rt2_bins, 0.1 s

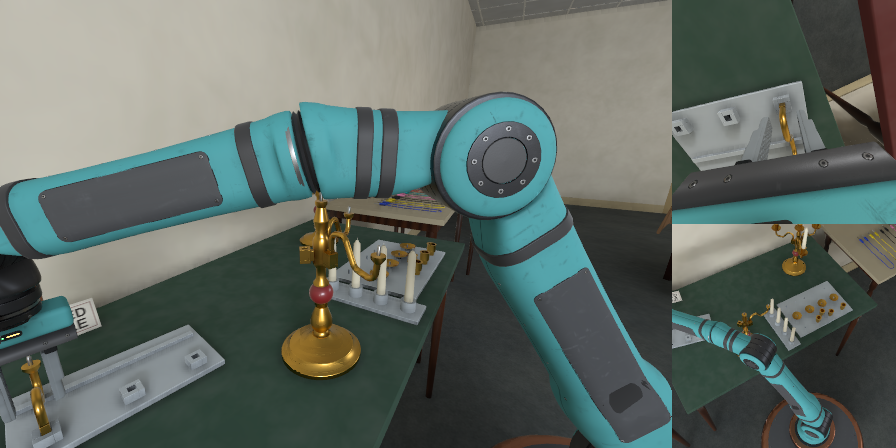R 555 727 77, -1 0 -100, -18 98 0, 36. Base. Camera 67 605 411, 77 -58 -28, -60 -80 1

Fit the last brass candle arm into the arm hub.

0 128 128 125 128 128 128 171 128 128 128
